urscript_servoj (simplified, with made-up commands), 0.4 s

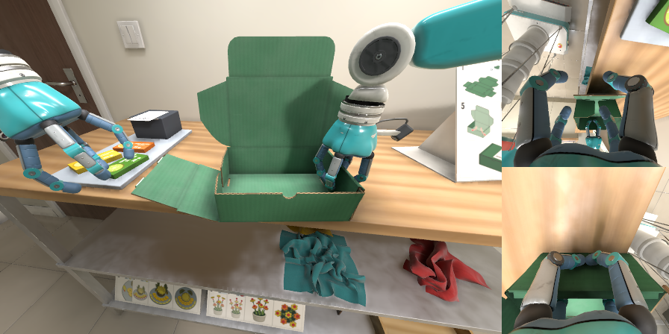R joints 80 33 -84 87 86 -75 -78, 470 -94 32, 0 1 -100, -85 53 1, 13, tips 0 -9 119, 9 0 119, 0 16 120, -17 0 120. L joints 77 95 -96 131 100 -43 -79, 338 303 94, 10 -39 -91, 55 79 -28, 70, tips 0 42 123, 41 0 123, 0 -42 123, -41 0 123. Torso joints 483. Base. Head 12 32. Camera 164 19 238, 83 18 -53, 21 -98 0
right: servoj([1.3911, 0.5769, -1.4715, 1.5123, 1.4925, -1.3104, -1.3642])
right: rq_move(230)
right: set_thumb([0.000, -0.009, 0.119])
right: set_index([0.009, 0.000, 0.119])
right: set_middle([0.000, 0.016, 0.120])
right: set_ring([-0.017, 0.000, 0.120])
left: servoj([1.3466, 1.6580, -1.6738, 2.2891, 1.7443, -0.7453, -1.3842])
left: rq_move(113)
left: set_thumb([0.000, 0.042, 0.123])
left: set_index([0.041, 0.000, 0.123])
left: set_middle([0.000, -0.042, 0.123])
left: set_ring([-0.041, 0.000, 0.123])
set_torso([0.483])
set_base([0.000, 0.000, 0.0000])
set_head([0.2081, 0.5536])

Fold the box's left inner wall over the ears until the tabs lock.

right: rq_move(255)
right: set_thumb([0.001, -0.004, 0.116])
right: set_index([-0.006, -0.003, 0.109])
right: set_middle([0.005, 0.011, 0.118])
right: set_ring([-0.012, -0.004, 0.118])
left: servoj([1.3123, 1.5574, -1.7598, 2.2460, 1.5574, -0.7180, -1.2738])
left: set_index([0.042, 0.000, 0.123])
left: set_middle([0.000, -0.041, 0.123])
